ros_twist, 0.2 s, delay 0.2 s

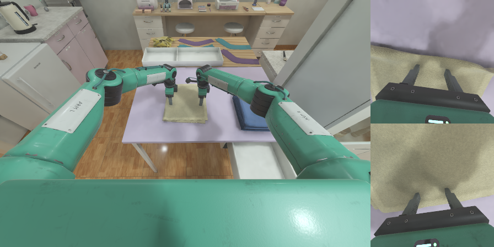R 753 -105 839, -1 0 -100, 100 -4 -1, 66. L 760 93 839, -1 0 -100, 100 -5 -1, 66. Base. Head 0 56. Camera 127 0 1492, 55 0 -83, 0 -100 0

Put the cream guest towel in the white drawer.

right_twist: {linear: {x: 0.000, y: 0.000, z: 0.000}, angular: {x: 0.00, y: -0.03, z: 0.00}}
right_gripper: {position: 0.056}
left_twist: {linear: {x: 0.002, y: 0.004, z: -0.002}, angular: {x: 0.00, y: 0.00, z: 0.00}}
left_gripper: {position: 0.056}
cmd_vel: {linear: {x: 0.000, y: 0.000}, angular: {z: 0.00}}
head: {pan: 0.00, tilt: 0.00}
